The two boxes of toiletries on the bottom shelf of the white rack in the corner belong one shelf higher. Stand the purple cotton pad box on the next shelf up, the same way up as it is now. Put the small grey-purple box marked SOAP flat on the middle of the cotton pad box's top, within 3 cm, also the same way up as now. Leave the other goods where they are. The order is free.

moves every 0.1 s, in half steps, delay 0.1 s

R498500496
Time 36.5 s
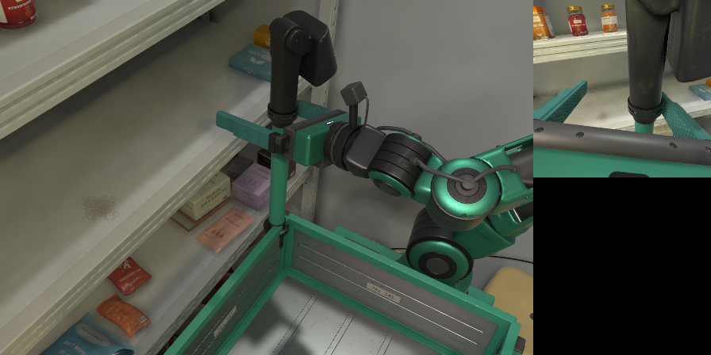C543 R494631432427517566569523569128e636603393

R507504493500500496500
R525512491497500490500
R541516487494502487500
R552522484494502483500
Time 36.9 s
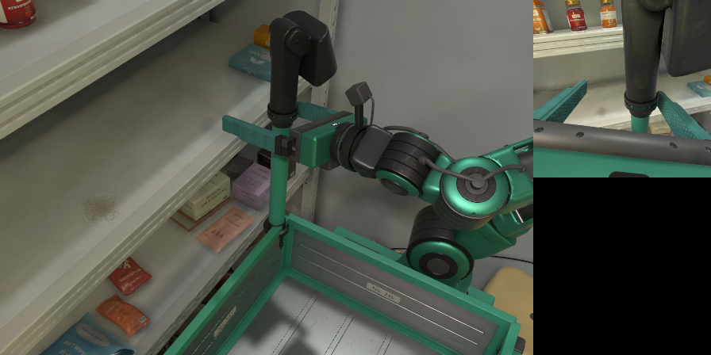C543 R499633431429523566570521568128e641605393

R566528480491504477500e570534526
R582536482488506471500e570536532
R585538486486506471500
R578536493487506473500
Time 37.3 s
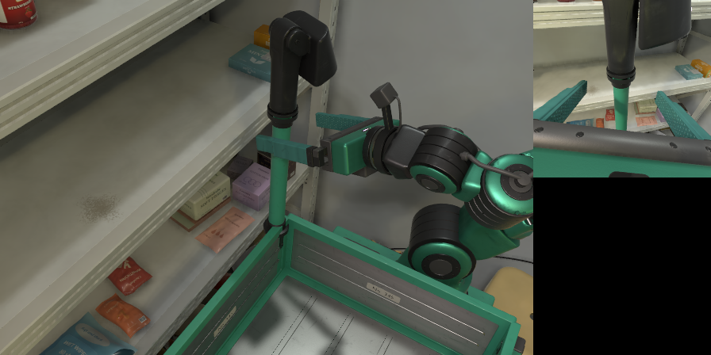C543 R515641428436540566575512565128e652611396

R571536503487508473500
R568536512487510475500e541526521
R572542526485514476500e537522522
R569546540483518474500e528520517
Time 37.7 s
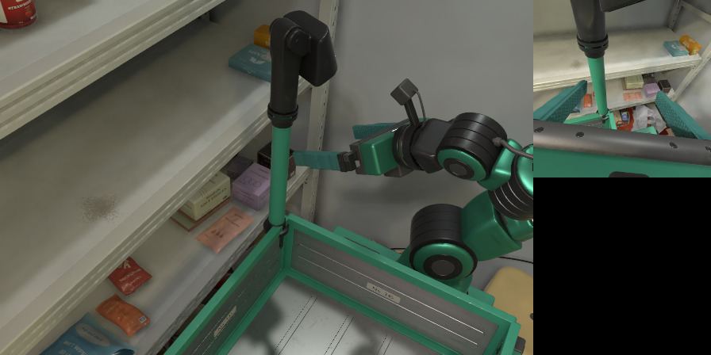C543 R531649431450557565581505559128e658615398

R565550557481520474500e522514511
R559552571481522476500e512506513
R550552583481524480500e501498512
R539552588484524484500e493492511
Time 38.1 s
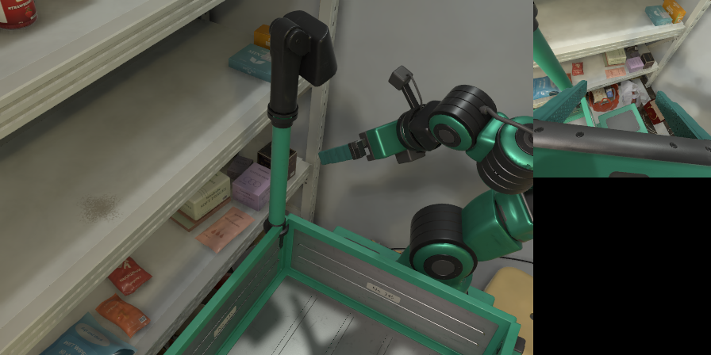C543 R544660446470573561589498546128e657615399

R531552589484524486500e486486514
R523550586487522490500e478480517
R517552589487522492500e470476520
R511552587487522495500e464472522
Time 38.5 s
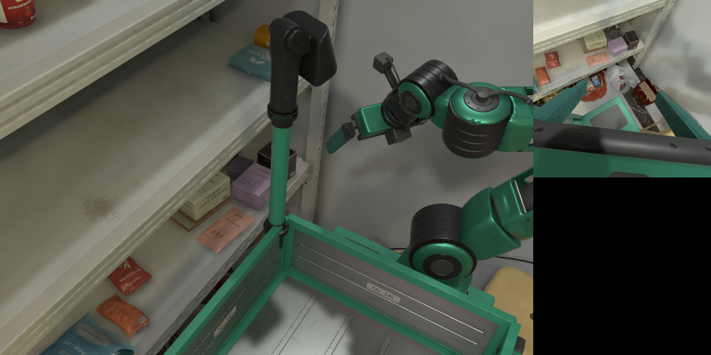C543 R550672465486582555595495531128e650609402

R504552586490520497500e459470525
R500552581490518499500e453470526
R495552577492518501500e447468527
R491552574492518501500e441468527
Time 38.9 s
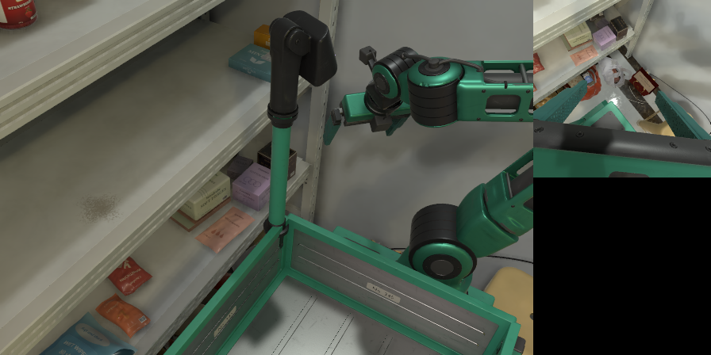C543 R551684483495587549598496517128e638601407

R487554574492516503500e433468530
R483562579493516505500e422466536
R481570577493518507500e410466539
R477572575491518509500
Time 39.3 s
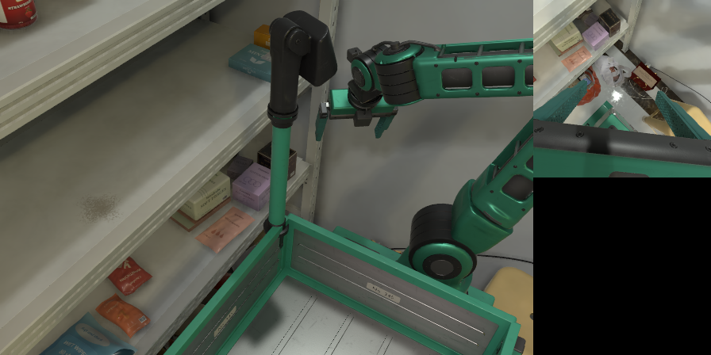C543 R548698500499590543600499504128e621594415

R477574573491516509500
R475576574493516511500
R472578572494516513500
R474576570492514515500
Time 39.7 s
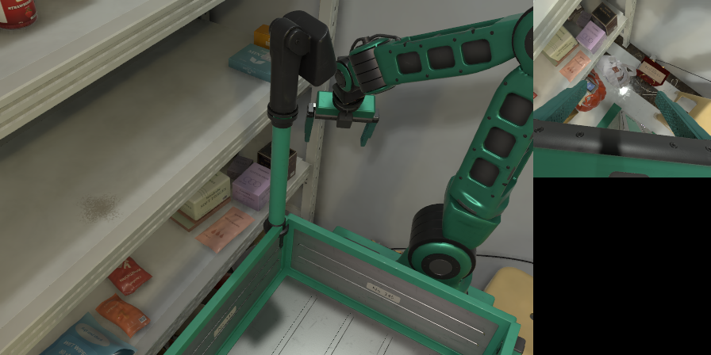C543 R544715515498593536600506492128e596589424

R471580574492514517500
R470580572492514519500
R470578568490512519500
R470580566488510520500e367548615
